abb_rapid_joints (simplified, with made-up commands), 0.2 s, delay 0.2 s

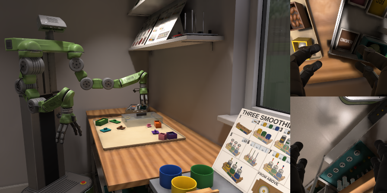R joints 6 -36 70 79 119 150 23, 400 -229 37, 0 0 -100, 0 100 0, 126, tips 18 -74 147, 18 74 147, -18 74 147, -18 -74 147. L joints 43 24 52 32 130 133 32, 483 574 99, 1 3 -100, -57 82 2, 67, tips 19 42 146, 18 -41 146, -18 -41 146, -18 41 146. Torso joints 630. Base. Camera 1376 -1153 480, -45 88 -16, 89 45 -1
T_ROB_R: MoveAbsJ [5.8,-35.9,70.0,79.3,118.5,149.6,22.7], v10, fine, tool0;
T_ROB_R: g_MoveTo 126.1;
T_ROB_R: Set_thumb [18.4,-73.9,146.7];
T_ROB_R: Set_index [18.4,73.7,146.7];
T_ROB_R: Set_middle [-18.4,73.7,146.7];
T_ROB_R: Set_ring [-18.4,-73.7,146.7];
T_ROB_L: MoveAbsJ [42.8,23.8,51.7,31.9,129.8,133.4,32.4], v10, fine, tool0;
T_ROB_L: g_MoveTo 66.5;
T_ROB_L: Set_thumb [18.5,41.5,146.4];
T_ROB_L: Set_index [18.4,-41.0,146.1];
T_ROB_L: Set_middle [-18.4,-41.1,146.4];
T_ROB_L: Set_ring [-18.4,41.2,146.4];
Set_torso [630.2];
Set_base [0.0,0.0,0.0];

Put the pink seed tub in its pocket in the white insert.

T_ROB_R: MoveAbsJ [5.8,-35.9,70.0,79.3,118.5,149.6,22.8], v10, fine, tool0;
T_ROB_L: MoveAbsJ [31.8,17.8,53.4,40.9,124.9,138.5,54.6], v300, fine, tool0;
T_ROB_L: g_MoveTo 66.7;
T_ROB_L: Set_thumb [18.5,41.7,146.4];
T_ROB_L: Set_index [18.4,-41.3,146.2];
T_ROB_L: Set_middle [-18.4,-41.5,146.4];
T_ROB_L: Set_ring [-18.4,41.6,146.4];
Set_base [0.1,-0.2,0.0];
